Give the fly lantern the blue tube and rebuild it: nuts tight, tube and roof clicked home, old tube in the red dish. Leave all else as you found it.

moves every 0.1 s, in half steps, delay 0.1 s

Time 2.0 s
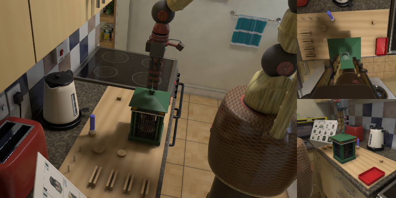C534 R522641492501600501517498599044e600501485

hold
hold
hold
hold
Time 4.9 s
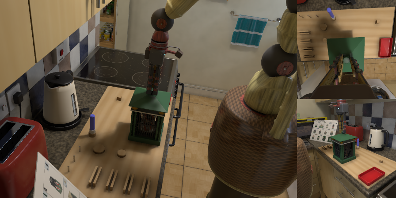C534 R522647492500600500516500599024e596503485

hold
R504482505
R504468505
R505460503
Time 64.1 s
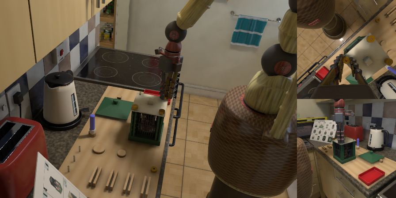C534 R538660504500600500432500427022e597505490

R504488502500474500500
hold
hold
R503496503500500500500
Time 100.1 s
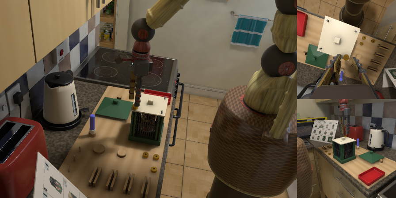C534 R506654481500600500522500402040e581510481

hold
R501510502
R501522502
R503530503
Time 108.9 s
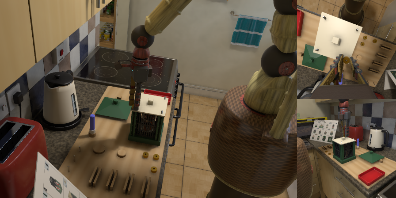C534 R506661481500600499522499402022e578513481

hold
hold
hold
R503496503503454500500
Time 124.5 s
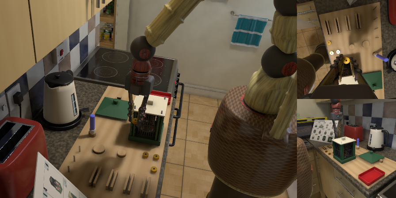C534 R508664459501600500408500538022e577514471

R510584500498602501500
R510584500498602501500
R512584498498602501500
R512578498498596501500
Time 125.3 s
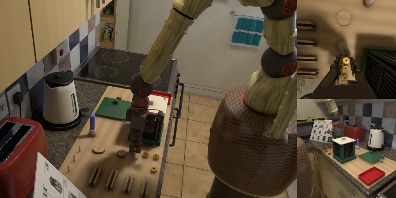C534 R510697458501600500510500600022e559534467

R504526502500508500500
R503514500
hold
hold
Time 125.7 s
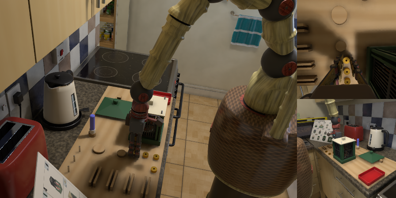C534 R510702458500600500516500599022e556538467

R503498500500500500518
hold
hold
hold
R504496502
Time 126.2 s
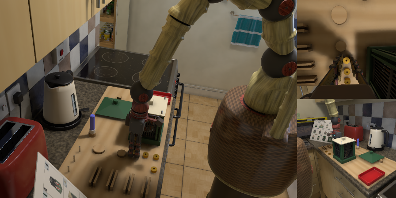C534 R510702458501600500516500599028e556538467

hold
hold
hold
R501474502
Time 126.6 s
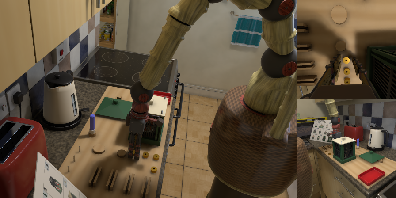C534 R511702458500600500516500599040e556538467

R501448502
R503414500
R511396501
R508384501
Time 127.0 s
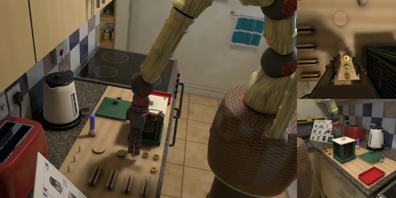C534 R511693458500600500516500599040e561531468

R511384501500500500500
R508384501
R511386504
R516392523
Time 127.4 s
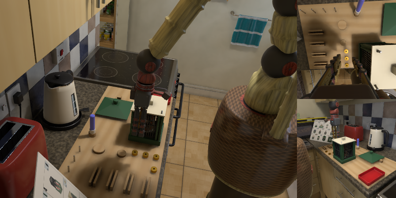C534 R512669458499600500516500599040e576516470

R524408548
R527444579
R529482601
R529504611
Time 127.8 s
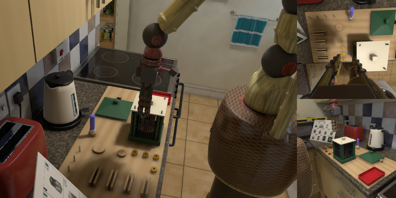C534 R516651467499600500516500599040e589506476

R527508608502502499500
R524506589
R522504565
R515502534
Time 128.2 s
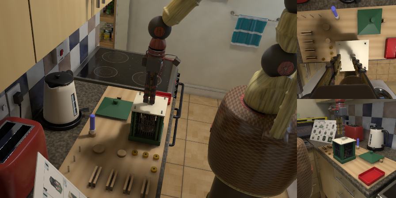C534 R521653488500600499517501599040e592506484

R507500512
hold
hold
hold
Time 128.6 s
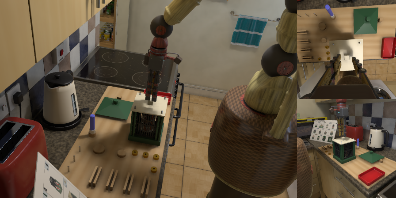C534 R522654492500600500517500599040e592506485

hold
hold
hold
R503510503500498500500
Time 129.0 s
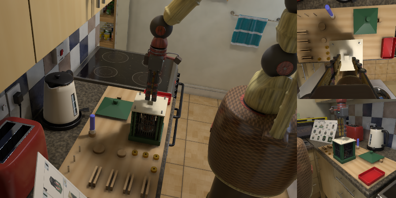C534 R522654492500600500517500599040e592506485

R502524506
R502532506
R503530503
R503518500
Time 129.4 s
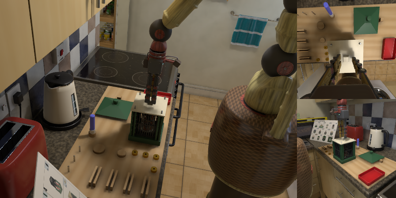C534 R522658493501600500516500599040e589508486

hold
R506496501
R506496501500500503470
hold
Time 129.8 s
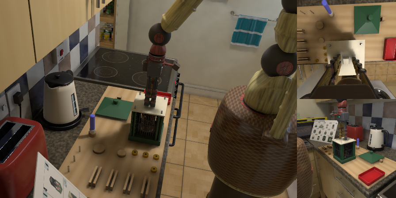C534 R522661493500600500516500599040e587509486

R501496502500500500500
R501496502
hold
hold
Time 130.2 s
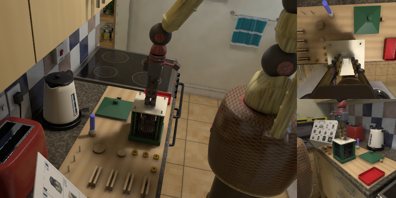C534 R522661493500600500516500599029e587509486

hold
hold
hold
hold
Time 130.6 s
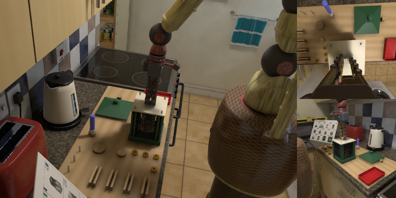C534 R522661492500600500516500599021e587509486

hold
hold
R504480502
R504462505
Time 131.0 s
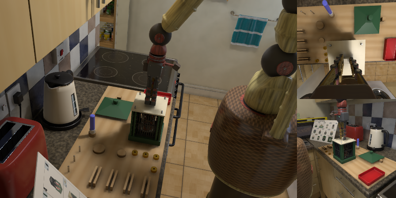C534 R522661492500600500516500599021e587509486

R506444511
R508442525
R512458558
R516480588
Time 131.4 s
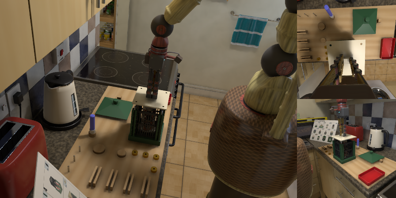C534 R523652495500600500516500599021e594505486

R517496605
R517498608
R518502607
R522508601
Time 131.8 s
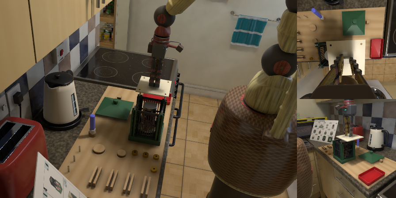C534 R526650514500600499516501599021e595504494

R519536583
R513568559
R507594531
R502602512
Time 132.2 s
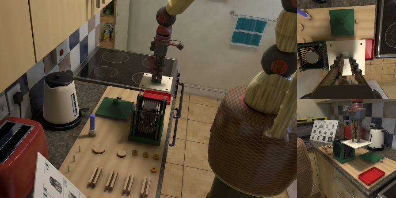C534 R529658532500600499516501599021e591509502

R503606500
R503604497
R505602496
R504594499
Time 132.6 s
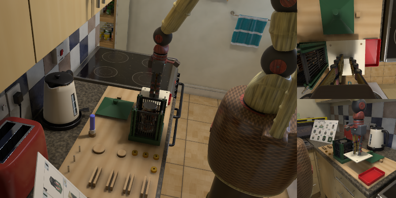C534 R529680533501600499516501599021e578521509

R503576500
R502554499
R502536499
R503526497
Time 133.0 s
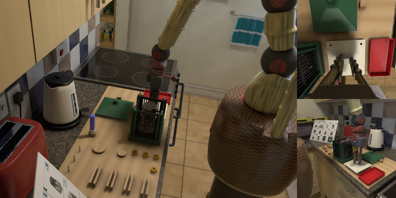C534 R529696533500600499516501599021e569532514

R504514499
R503504500
hold
hold
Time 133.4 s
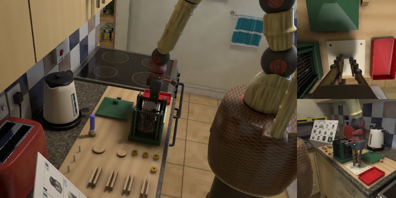C534 R529700533500600500516500599021e567535515

R503500500500500500519
hold
hold
hold
hold
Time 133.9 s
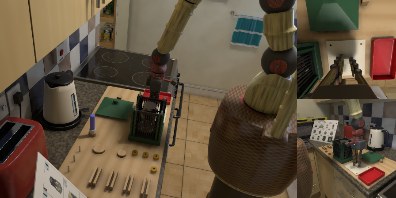C534 R529700533500600500516500599022e567535515

hold
hold
hold
hold
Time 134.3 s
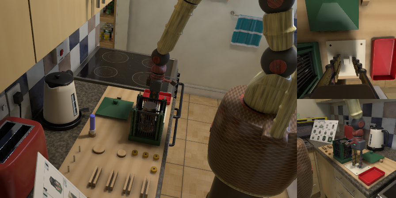C534 R529701533500600500516500599040e567535515

hold
R503474500500500500528
R502446499
R502412499
R503392495
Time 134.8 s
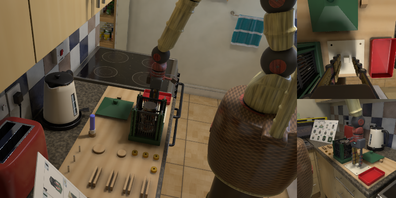C534 R529696533500600500516500599040e570531513

R501380492
R501380489
R497384484
R496390473
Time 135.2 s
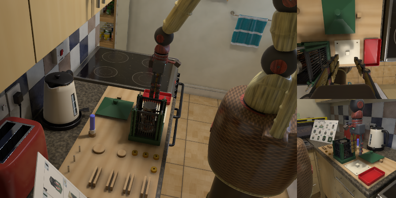C534 R529673531499600500516500599059e582516506

R491412442
R486440413
R485470393
R483490385
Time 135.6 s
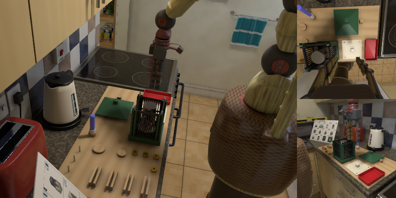C534 R527655520500600500516500599068e592507496

R484502383
R486510392
R491526427
R498540466
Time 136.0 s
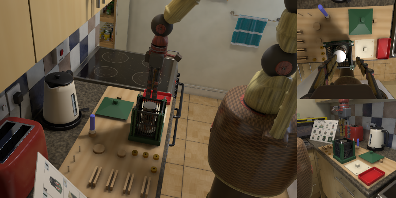C534 R523655497500600501516499599068e591506487

R502530493
R503510500
hold
hold
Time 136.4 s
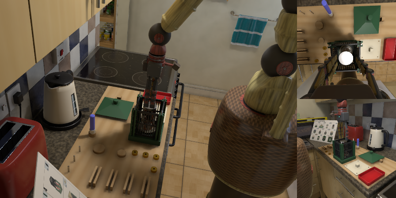C534 R522661493500600500516500599068e587509486

hold
hold
R501498502
hold
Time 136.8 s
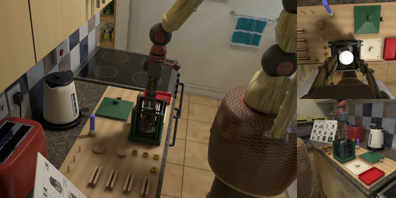C534 R522661492500600500516500599068e587509486

R504500502
R503512500
R502526499
R502532499
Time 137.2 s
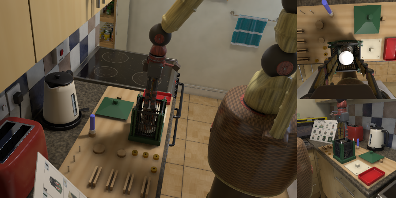C534 R522662493500600500516500599068e586509486

R501530502
R504518502
hold
hold
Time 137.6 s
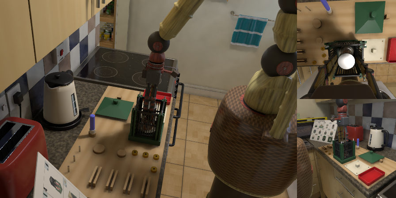C534 R522669492501600500516500599068e582513487

R503496500501500502483
hold
hold
hold
